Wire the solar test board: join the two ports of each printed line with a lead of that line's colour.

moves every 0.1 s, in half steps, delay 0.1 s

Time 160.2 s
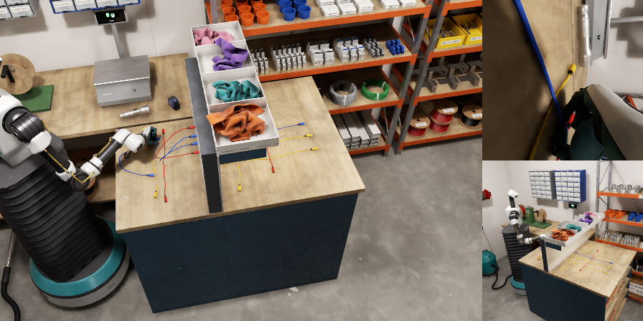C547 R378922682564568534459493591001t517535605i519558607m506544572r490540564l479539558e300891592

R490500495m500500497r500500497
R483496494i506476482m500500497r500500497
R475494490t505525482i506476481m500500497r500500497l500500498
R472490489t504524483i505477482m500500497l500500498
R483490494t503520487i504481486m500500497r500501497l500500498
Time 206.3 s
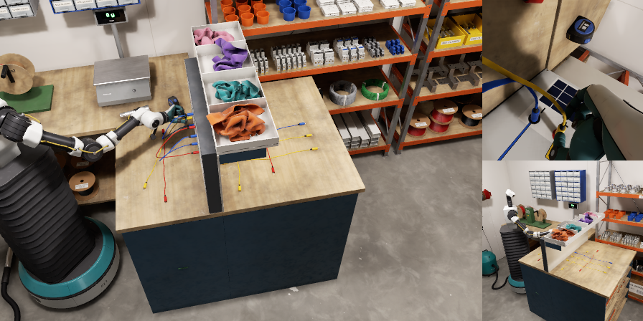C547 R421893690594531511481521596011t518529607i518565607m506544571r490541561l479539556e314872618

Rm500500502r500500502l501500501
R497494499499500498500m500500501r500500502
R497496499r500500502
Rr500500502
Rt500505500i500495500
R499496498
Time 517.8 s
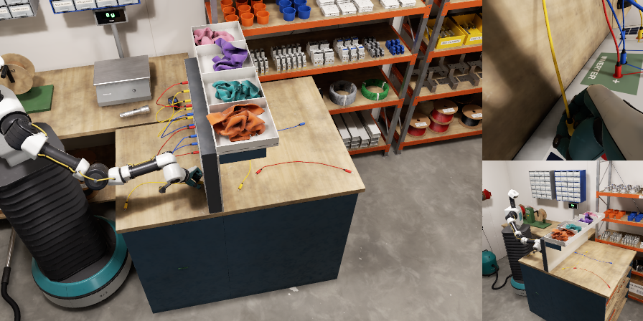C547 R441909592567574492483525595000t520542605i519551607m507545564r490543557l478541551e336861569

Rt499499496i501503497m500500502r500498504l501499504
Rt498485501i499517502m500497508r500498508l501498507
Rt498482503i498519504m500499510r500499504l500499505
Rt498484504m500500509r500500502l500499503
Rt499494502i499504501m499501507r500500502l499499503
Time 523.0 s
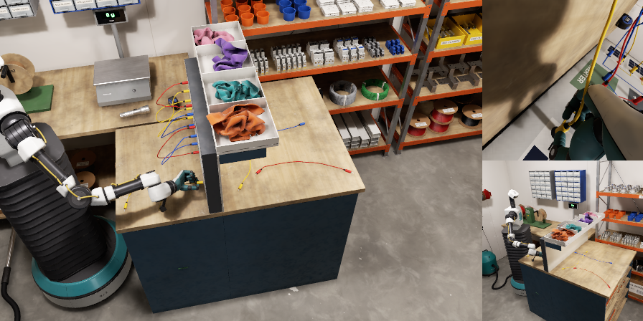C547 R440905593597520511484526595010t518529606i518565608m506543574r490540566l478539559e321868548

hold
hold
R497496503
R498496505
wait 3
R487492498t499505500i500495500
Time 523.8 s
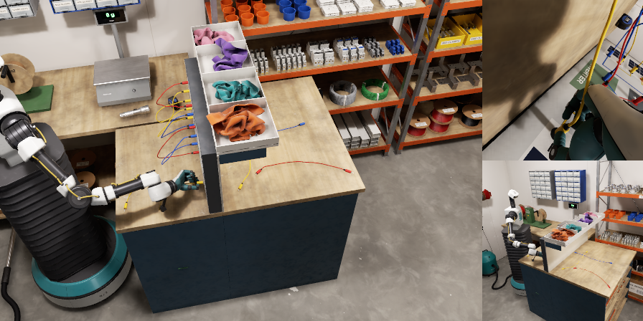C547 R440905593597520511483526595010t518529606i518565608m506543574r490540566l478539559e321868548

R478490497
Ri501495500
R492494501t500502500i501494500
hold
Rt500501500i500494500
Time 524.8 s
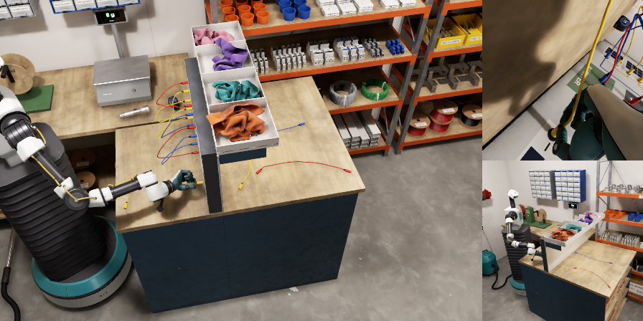C547 R437905592597520511483525595000t517536606i519555608m506543574r490540566l478539559e319868545

R514494503t502511494i503486492
R519492506t502512494m500500497r500500497l501501497
R525492506m500500497r500500497
R531492508m500500497l500500498
R535492509m500500497r500500497l500500498
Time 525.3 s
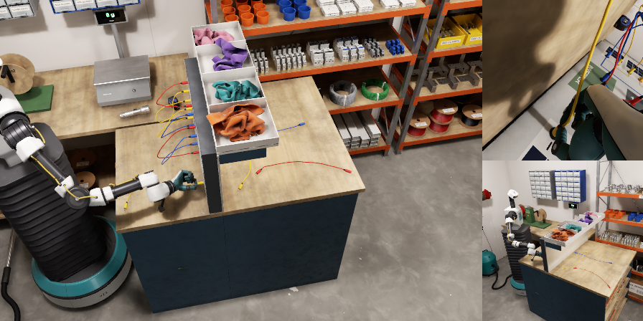C547 R438905592597520512483525595000t518535606i519554607m506543570r490540562l479540556e320868547

R536492506
R541490508m500500497r500501497l500501498
hold
Rt500511497m500500497r500501498l500501498
hold
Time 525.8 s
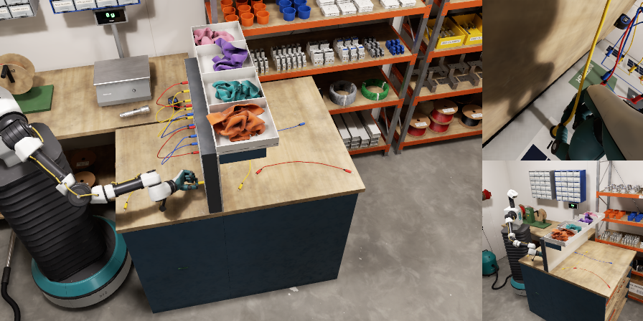C547 R439905592597521512483525595000t519535603i519556605m507543566r490541558l478541553e323868551

hold
R524494508t500506499i501492498
R513496508t500500501i500499500m500500501l500500501
R512496509t500498500i500502500
R512494509500500500500t500496501i500503500
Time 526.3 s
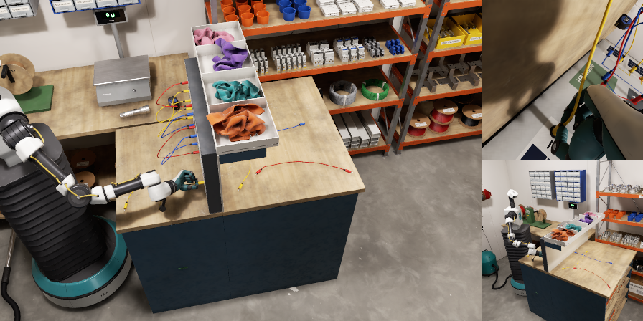C547 R440905592597520512483526595000t519535603i519556605m507543564r490541557l478541552e322868550

R504488511499496503500
R493482509498492507500t500497502
R467476508498480518500t499498502i499502502
R436476504496466531500t499499501i499502501m500500501r500500501
R412482498498458535500t499500502i499503502m500500505r500500503l500500502
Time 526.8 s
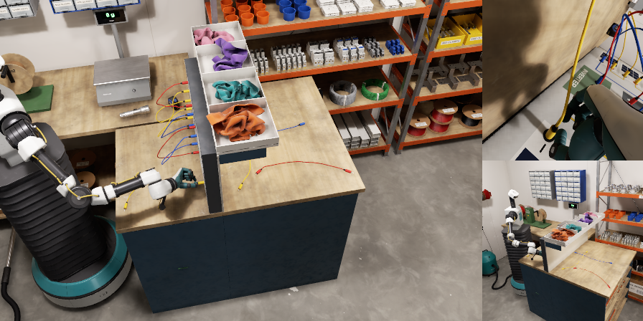C547 R436902594593530521471525592005t519531603i519559606m507543565r490541557l478541553e322865545

R399488490500456536500t499500502i499503501m500500506r500499503l501498505
R390490485502456535500i499503501m500500506r499501505
R386488480503456533500t500499501m500500502r500499505l500500503
R385486476505456530500t500499501i500501501m500500502r500500504l500500502
R383484472506458528500m500500502r500499503
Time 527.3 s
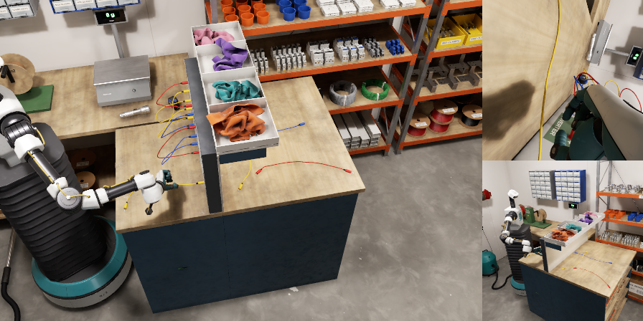C547 R408901591566554552434510574007t518531606i518563607m507543571r490540564l478540558e321850529

R387482471505462526500
R387482469507462525500m500501502l500499501
R388484466509462524500
R391486463511460524500
R402486463511458526500l501500500
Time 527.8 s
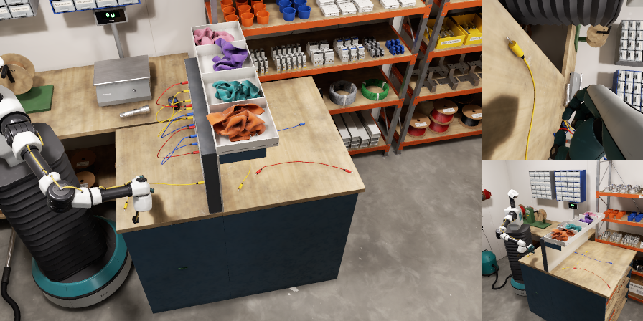C547 R378898583532561572413489548008t518530606i518564608m507544574r490540566l478539559e320831520

R416486467513458525500
R445490477512466521500
R472492489507478514500
R491496499503488508500
R496496501
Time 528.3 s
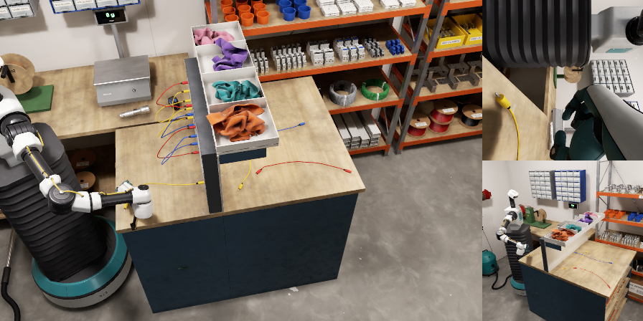C547 R363896577501557582407471521008t518530606i518564608m507544574r490540566l479539559e319836520

hold
hold
hold
B499498501
B497496503
B494493504
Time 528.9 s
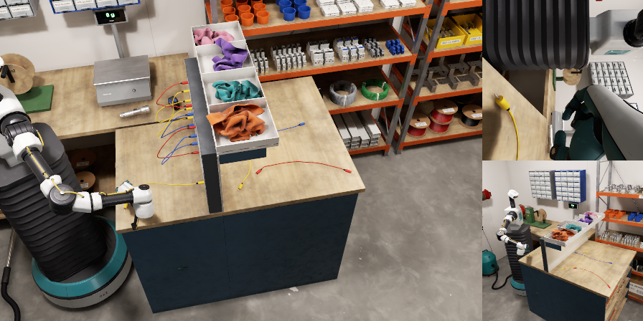C547 R363896577499557582407470520008t518530606i518564608m507544574r490540566l479539559e319838521

B492491505
B491489506
B490487507
B488485508
B486483510
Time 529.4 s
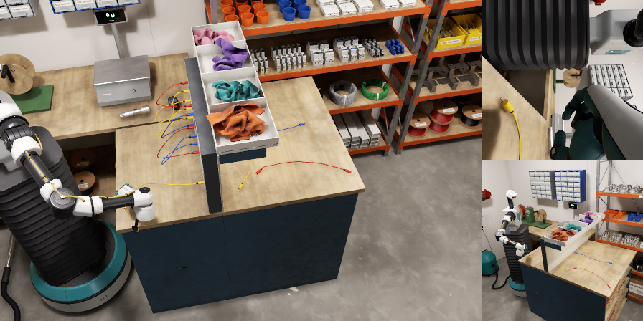C547 R363896572497557582406470518008t518530606i518564608m507544574r490540566l479539559e321838516

B485481511
B483479512
B481477513
B480476514
B479474515
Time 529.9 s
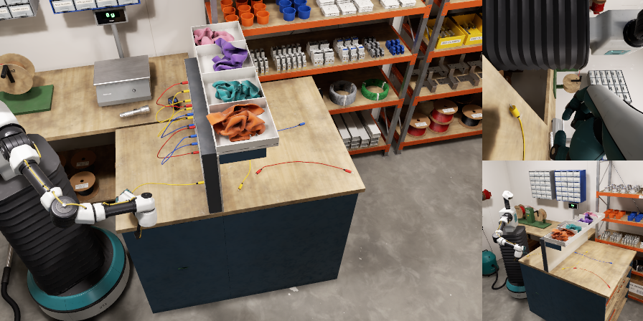C547 R365896564494557582405470513008t518530606i518564608m507544574r490540566l479539559e324838506

B478472515
B477471516
B476470517
B475469518
B475468518
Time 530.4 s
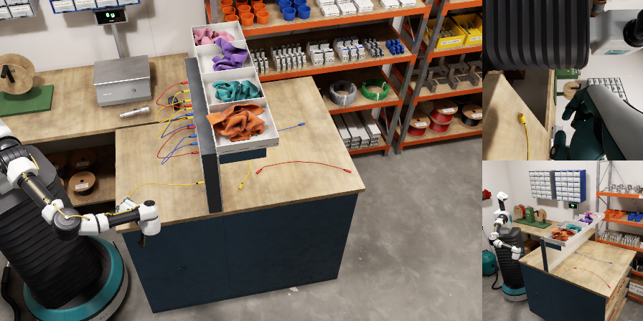C547 R367896552489557581405470508008t518530606i518564608m507544574r490540566l479539559e330838493

B474467518
B473466519
B472465520
B472465520
B472465520
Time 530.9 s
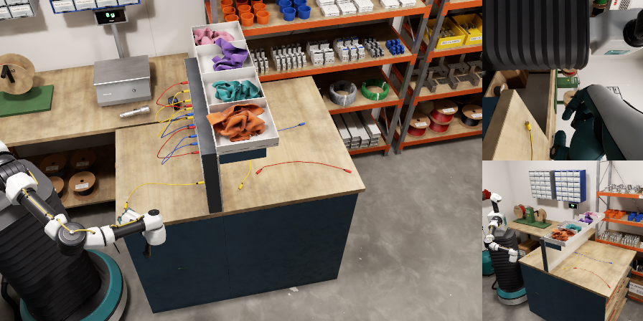C547 R371896538483557580405470501008t518530606i518564608m507544574r490540566l479539559e338838477

B471464520
B471464520
B471464520
B472465520
B473465519
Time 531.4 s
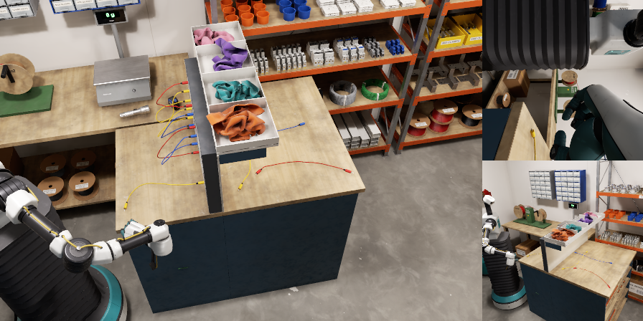C547 R376896524477557579405470494008t518530606i518564608m507544574r490540566l479539559e348838460

B473466519
B473466519
B474468519
B474467519
B475469518
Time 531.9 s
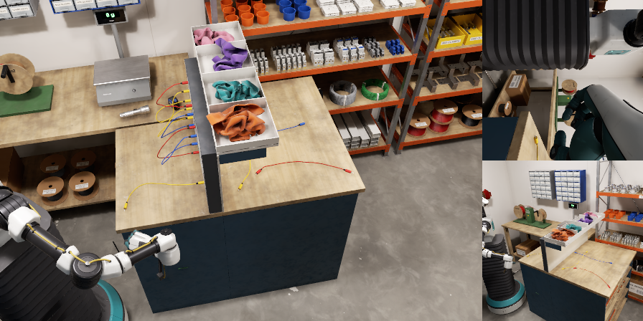C547 R381896511472557577405470487008t518530606i518564608m507544574r490540566l479539559e358838445

B476470516
B477472516
B479473515
B480475514
B481476513
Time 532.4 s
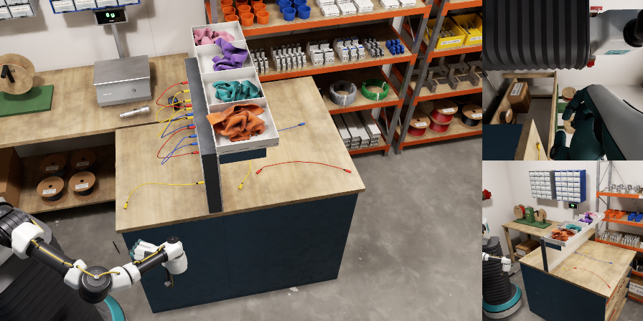C547 R387896500467557576406470482008t518530606i518564608m507544574r490540566l479539559e368837433

B482478513
B484480512
B485482510
B487484509
B489486508
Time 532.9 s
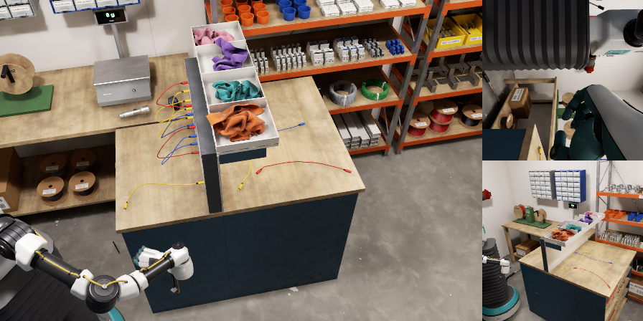C547 R391896492464557574407470478008t518530606i518564608m507544574r490540566l479539559e375837424

B490488507
B492490506
B494492504
B496494503
B497497502
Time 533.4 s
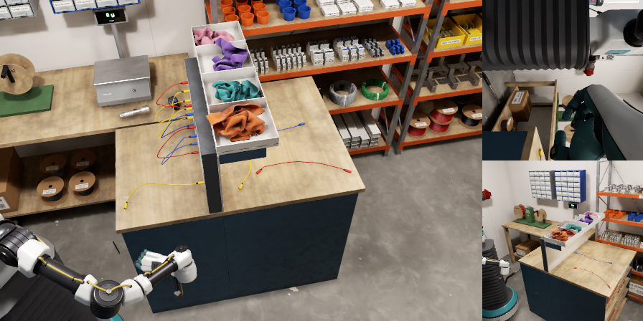C547 R394896489463557573408470476008t518530606i518564608m507544574r490540566l479539559e379837419

hold
B500499501
B500497502
B499495503
B499493504
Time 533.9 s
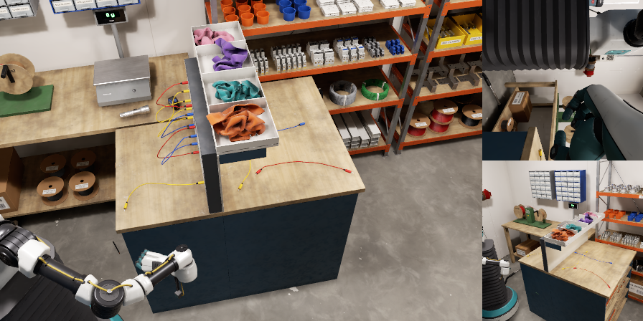C547 R394896489462557573408470475008t518530606i518564608m507544574r490540566l479539559e381837419

B499491505
B499489507
B499487509
B499485510
B499483510
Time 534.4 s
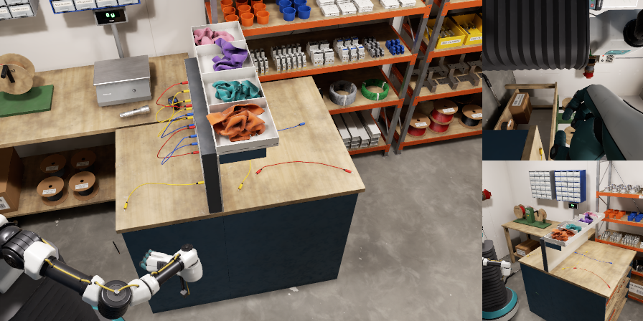C547 R398896489460557572408470473008t518530606i518564608m507544574r490540566l479539559e386838419

B498482511
B498480513
B498478514
B498476515
B498475516
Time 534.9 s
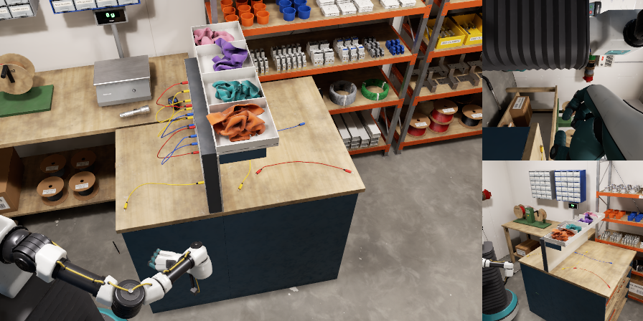C547 R406896489457557570410470469008t518530606i518564608m507544574r490540566l479539559e397838419

B498472518
B498471519
B498469520
B498468520
B497467521
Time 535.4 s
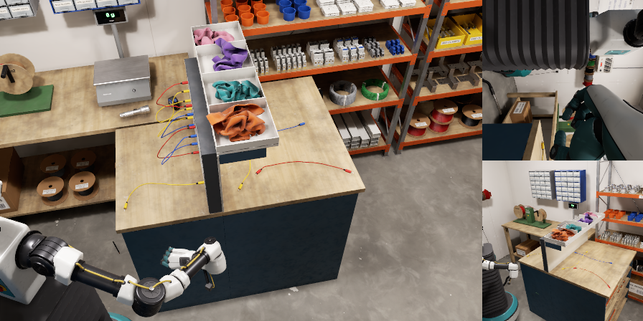C547 R417896491453557567412470463008t518530606i518564608m507544574r490540566l479539559e412838420

B497465522
B497463524
B497462524
B497461525
B497460525
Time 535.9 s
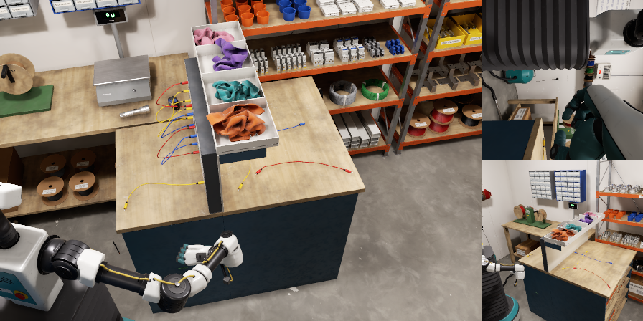C547 R432896494447557563416470456008t518530606i518564608m507544574r490540566l479539559e432838423

B497459526
B497458527
B498457528
B497455529
B497454529
